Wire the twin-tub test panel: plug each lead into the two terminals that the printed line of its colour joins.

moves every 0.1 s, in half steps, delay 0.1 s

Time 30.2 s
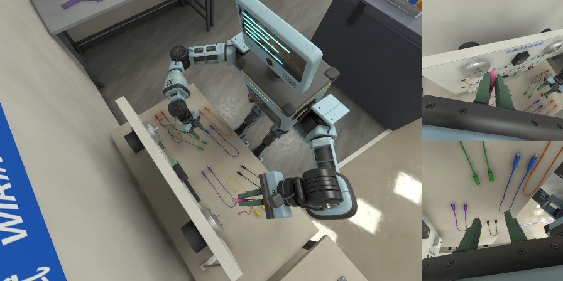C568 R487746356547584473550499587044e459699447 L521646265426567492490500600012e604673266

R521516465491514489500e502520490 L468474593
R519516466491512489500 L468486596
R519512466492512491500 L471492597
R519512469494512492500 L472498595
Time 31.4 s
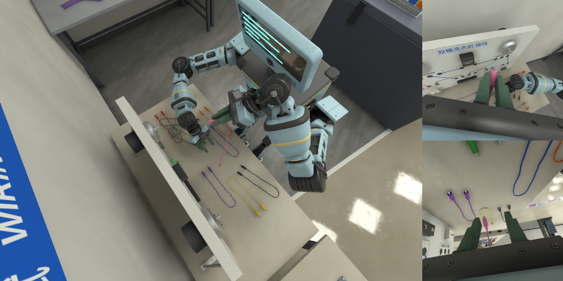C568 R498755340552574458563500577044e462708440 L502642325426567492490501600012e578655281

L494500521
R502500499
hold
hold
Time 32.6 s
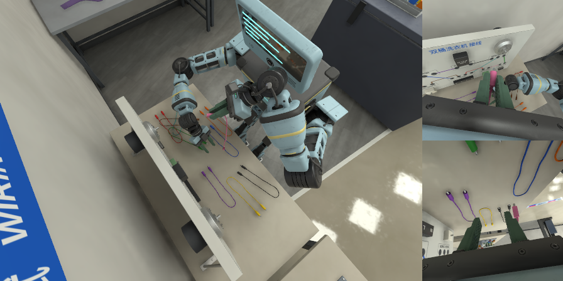C568 R499755339552574457563500577044e462709439 L500642329426567492490500600012e574654284

hold
hold
hold
hold
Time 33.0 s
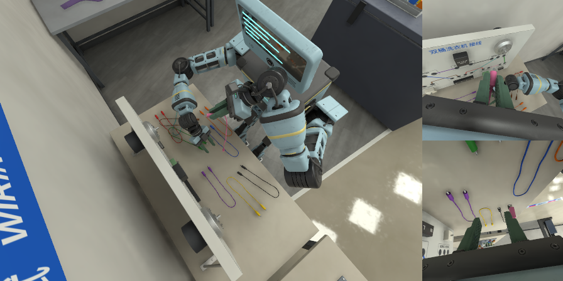C568 R499755339552574457563500577044e462709439 L500642329426567492490500600012e574654284

hold
hold
hold
hold
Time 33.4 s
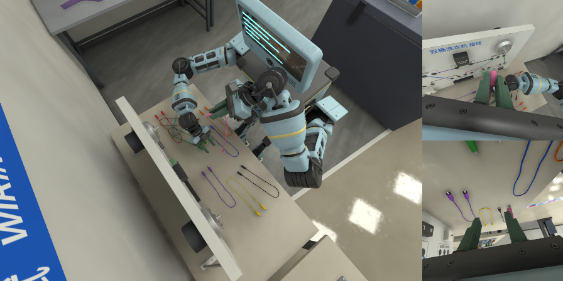C568 R499755339552574457563500577044e462709439 L500642329426567492490500600012e574654284

hold
hold
hold
hold
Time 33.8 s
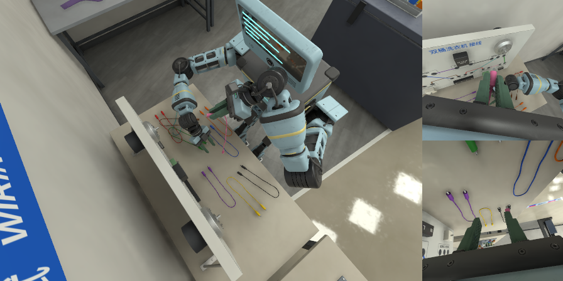C568 R499755339552574457563500577044e462709439 L500642329426567492490500600012e574654284

hold
hold
hold
hold
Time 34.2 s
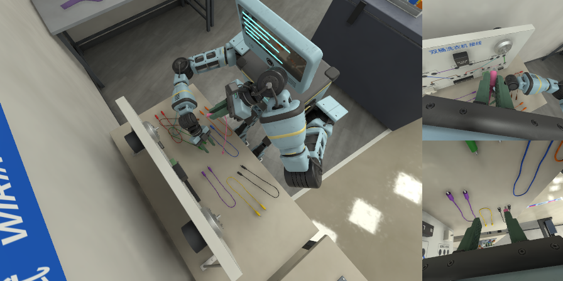C568 R499755339552574457563500577044e462709439 L500642329426567492490500600012e574654284

hold
hold
hold
hold
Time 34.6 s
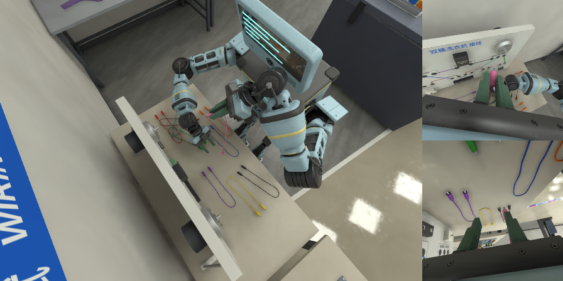C568 R499755339552574457563500577044e462709439 L500642329426567492490500600012e574654284

hold
hold
hold
hold
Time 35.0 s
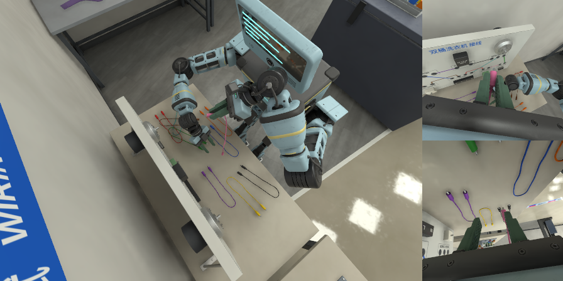C568 R499755339552574457563500577044e462709439 L500642329426567492490500600012e574654284

hold
hold
hold
hold
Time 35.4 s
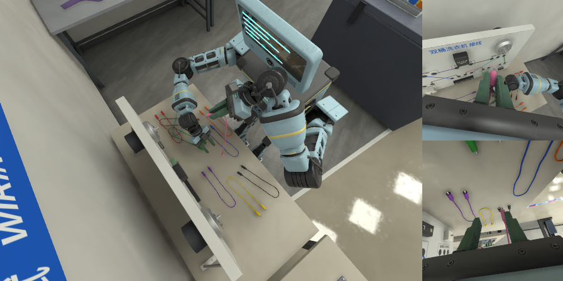C568 R499755339552574457563500577044e462709439 L500642329426567492490500600012e574654284

hold
hold
hold
hold
hold
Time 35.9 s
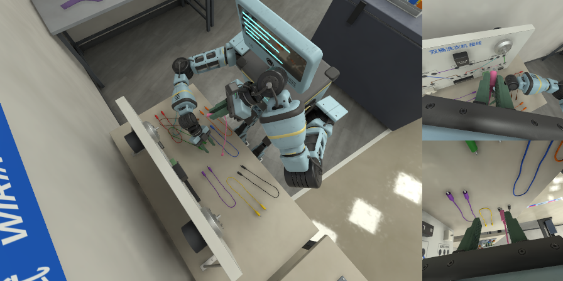C568 R499755339552574457563500577044e462709439 L500642329426567492490500600012e574654284

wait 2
R504502499
R521516494
R541532487
R559534480
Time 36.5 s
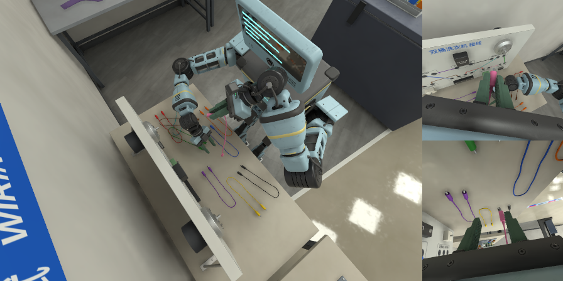C568 R501757339552574457563500577044e462709438 L500642329426567492490500600012e574654284

R565526475
R552516478
R533510483e504498473
R515504490e501494486
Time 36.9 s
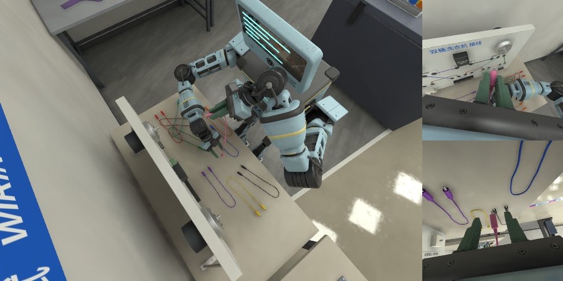C568 R513763334552574458563500578044e464713431 L500642328426567492490500600012e574654284

R506500498e501498494
hold
L500500500
hold
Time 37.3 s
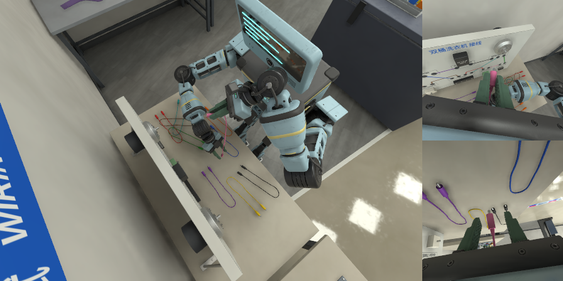C568 R516763333552574458563500577044e464713429 L500642329426567492490500600012e574654284

hold
hold
hold
R499500498500500500460
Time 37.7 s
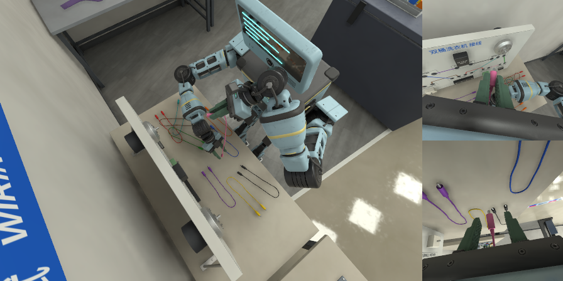C568 R515763333552574458563500577044e464712429 L500641329426567492490500600012e574654284

R500500500500500500460
R500500500500500500465
hold
hold
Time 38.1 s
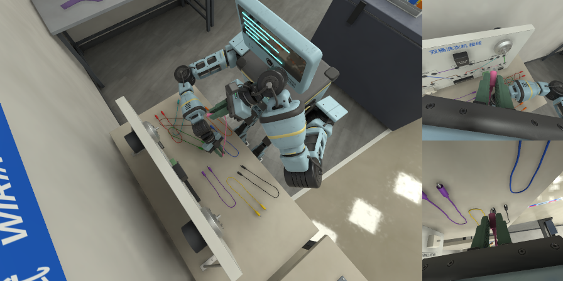C568 R515763333552574457563500577012e464712429 L500642329426567492490500600012e574654284

hold
hold
hold
R490478513 L502526490
R480454529503498503500 L502556477
